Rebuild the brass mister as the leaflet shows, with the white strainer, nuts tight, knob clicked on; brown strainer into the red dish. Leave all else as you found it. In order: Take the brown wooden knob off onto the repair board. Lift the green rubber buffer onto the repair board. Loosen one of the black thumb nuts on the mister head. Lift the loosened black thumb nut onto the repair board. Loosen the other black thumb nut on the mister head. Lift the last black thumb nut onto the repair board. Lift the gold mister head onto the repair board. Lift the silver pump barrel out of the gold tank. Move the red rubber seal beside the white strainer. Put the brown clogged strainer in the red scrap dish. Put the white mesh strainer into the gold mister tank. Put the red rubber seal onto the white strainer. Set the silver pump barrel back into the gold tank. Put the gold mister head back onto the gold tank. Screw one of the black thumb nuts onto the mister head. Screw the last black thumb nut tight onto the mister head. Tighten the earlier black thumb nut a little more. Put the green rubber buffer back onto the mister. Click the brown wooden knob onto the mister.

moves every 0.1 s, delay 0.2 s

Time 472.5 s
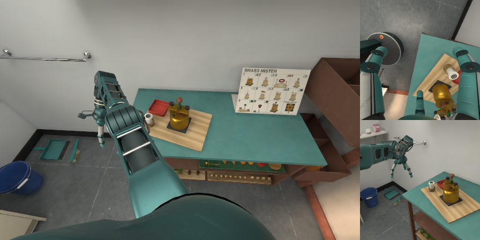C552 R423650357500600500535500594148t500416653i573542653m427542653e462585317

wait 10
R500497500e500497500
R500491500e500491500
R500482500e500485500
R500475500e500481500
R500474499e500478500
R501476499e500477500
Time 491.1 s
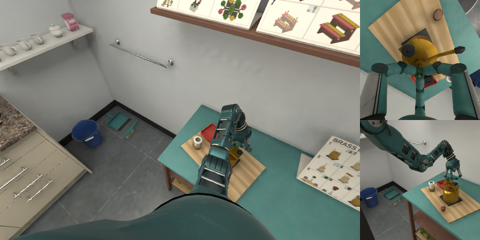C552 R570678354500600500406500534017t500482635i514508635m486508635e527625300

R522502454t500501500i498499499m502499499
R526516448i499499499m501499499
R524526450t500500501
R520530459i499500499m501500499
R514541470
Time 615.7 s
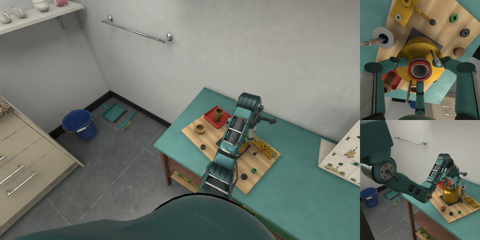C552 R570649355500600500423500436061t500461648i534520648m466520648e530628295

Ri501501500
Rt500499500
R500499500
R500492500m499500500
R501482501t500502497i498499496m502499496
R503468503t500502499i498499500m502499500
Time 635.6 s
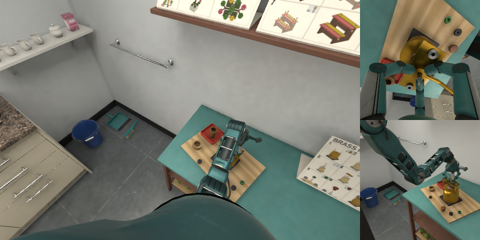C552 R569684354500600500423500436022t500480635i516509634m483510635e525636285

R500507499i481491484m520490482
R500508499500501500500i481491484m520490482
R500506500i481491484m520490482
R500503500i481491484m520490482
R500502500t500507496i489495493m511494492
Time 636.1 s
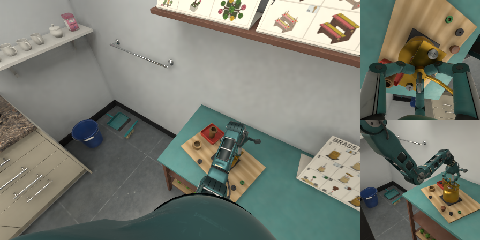C552 R569688354500600500423500436022t500480635i516509634m483510635e525636285

Rt500499500i499500500m501500500
Ri501500500m499500500
Rt500498500i502501500m499501500
Rt500498500i502501500m498501500
Rt500497500i502501500m498501500
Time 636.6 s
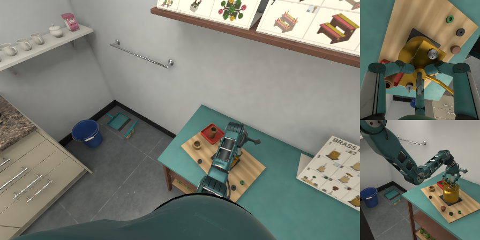C552 R570689354500600500423500436025t500478635i517510635m482510635e525636285

Rt500495500i505503500m495503500
Rt500496501i505503501m495503501
hold
hold
R499490500i501501501
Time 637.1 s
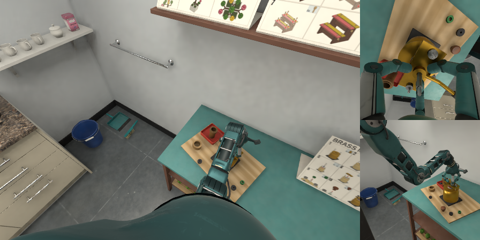C552 R570689354500600500423500436036t500473636i522513635m477513636e525636285

R497478501500501500500
R488467505500505500500
R479463509500510500500
R469474510500515500500
R461491509500518500500
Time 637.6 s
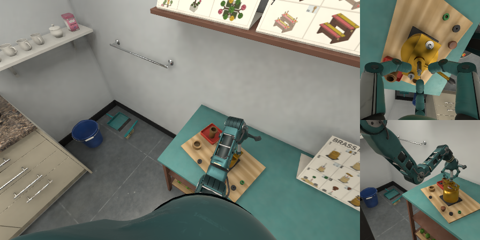C552 R566679356500600500420500440039t500472636i524514636m476514636e524635286

R453509504499522500500
R450519499499525500500
R455531493499523500500
R463541489500519500500
R472552488500514501500
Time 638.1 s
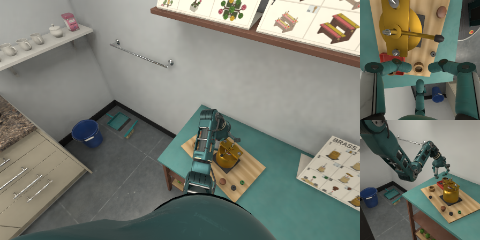C552 R544680357500600500403500474039t500472636i524514636m476514636e515635290

R480557489500511501500
R485560490500508500500
R487558492500507500500
R491545494
R494529497501503500500
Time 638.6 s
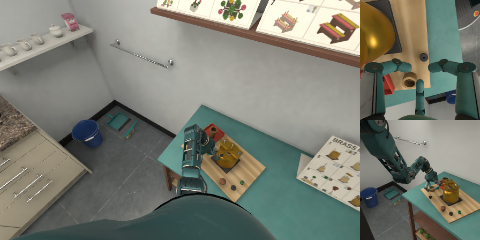C552 R532708352500600499400500496039t500472636i524514636m476514636e508638287

R497515498
R499506500
hold
hold
hold
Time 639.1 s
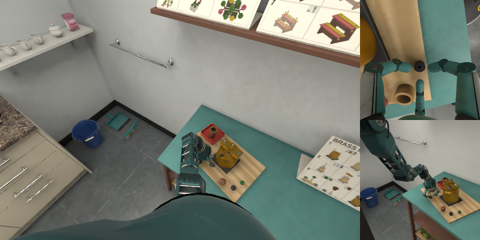C552 R530719351500600500400500500039t500472636i524514636m476514636e507636290

R501506500
R501512500
R501515500
R500513500t500503500i498499500m502499500
R500509500t500506500i496498500m504498500
R500504500
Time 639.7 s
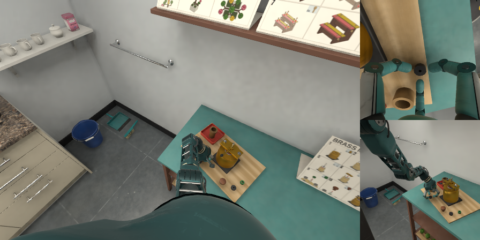C552 R530723351500600500400500499039t500472636i524514636m476514636e508634293

Rt500504500i496498500m504498500
R500500500t500503500i496498500m504498500
Rt500503500i496498500m504498500
Rt500500498i497498498m503498498
Rt500505496i491495494m509495494
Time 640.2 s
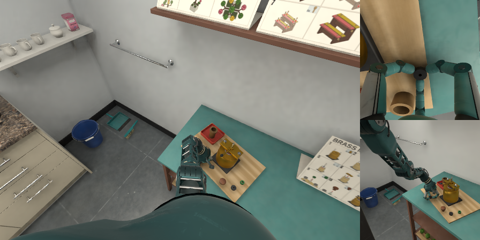C552 R530726351500600500400500500026t500479636i519511636m481511636e508633295

Rt500510493i486492489m514492489
R500501500t500510494i485492489m514492489
Ri486492490m514492490
Rm513492492
Ri487492491
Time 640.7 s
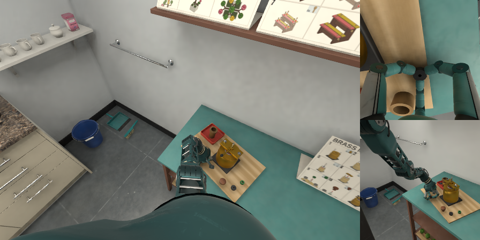C552 R530726351500600500400500499021t500481635i516509634m484509634e508632295

hold
hold
R501490501500499500500t500508495i488493492m512493492
R502478501m511493492
R505463501500497500500t500507496i489493493
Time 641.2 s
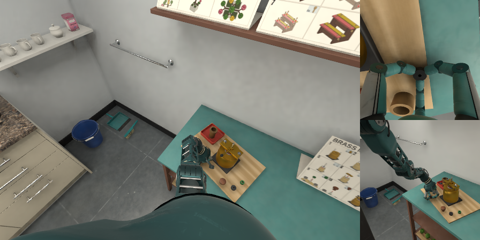C552 R530726351500600500400500500021t500481635i516509634m484509635e508632295

R507451502499494500500m511493493
R510442504499491501500i489493493m511493493
R513440505500489501500
R519441507500486500500
R525444510499481500500i490493493m510493493
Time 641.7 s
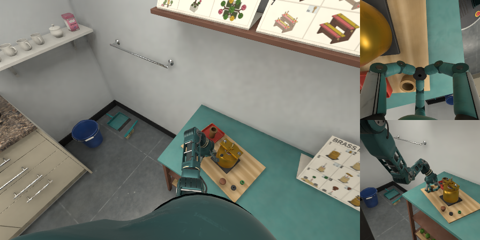C552 R533706352500600500400500491021t500481635i516509635m484509635e509638286

R533452513499475500500
R539462515500471500500m510494493
R543476517500467500500
R544487518500466500500
R535500513500473500500
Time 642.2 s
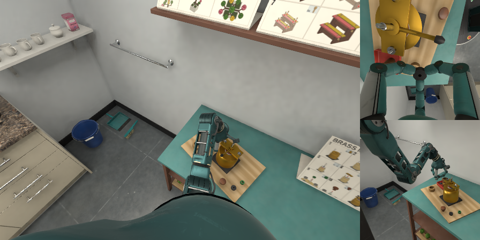C552 R547679358500600500411500455021t500481635i516509635m484509635e515637288

R522509508501483500500
R509510503501492500500
R502506501
R499503500
R499503499
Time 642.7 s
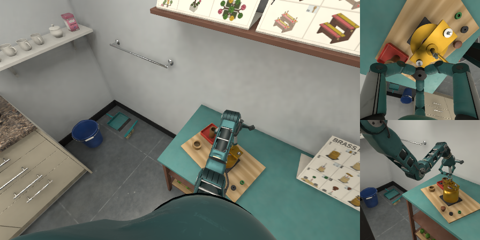C552 R562679363499600500436499424022t500481635i516509635m484509635e524633291

Rt500506496i490493493m510493493
Ri490493493m510493493
Ri490493493m510493493
Rt500507496i490493493m510493493
R500500500i490493493m510493493
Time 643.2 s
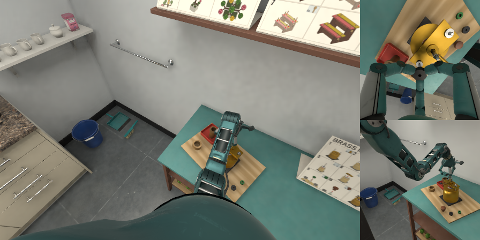C552 R562680363500600500436500423022t500480635i516509635m484509635e524633290

R500504501i490493493m510493493
R501509501i490493493m510493493
R501511501i490493493m510493493
R500511500i490493493m510493493
R500509500i490493493m510493493
R499508499i490493493m510493493
